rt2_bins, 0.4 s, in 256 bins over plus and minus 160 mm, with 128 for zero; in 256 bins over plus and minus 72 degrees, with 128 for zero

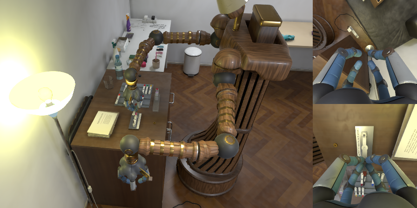R 629 204 957, -2 1 -100, 74 -67 -2, 12, tips 0 -16 177, 16 1 177, 1 16 177, -16 -1 177. L 502 781 1017, 0 0 -100, -17 99 0, 33, tips 0 26 179, 26 0 179, 0 -26 178, -27 0 179. Base. Camera 311 1361 2062, 10 -74 -67, -99 -14 0

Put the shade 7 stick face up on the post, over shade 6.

0 125 142 123 128 128 128 255 128 128 128 128 128 128 128 128 128 128 128 128 128 128 128 128 128 128 212 128 128 128 128 128 128 128 128 128 128 128 128 128 128 128
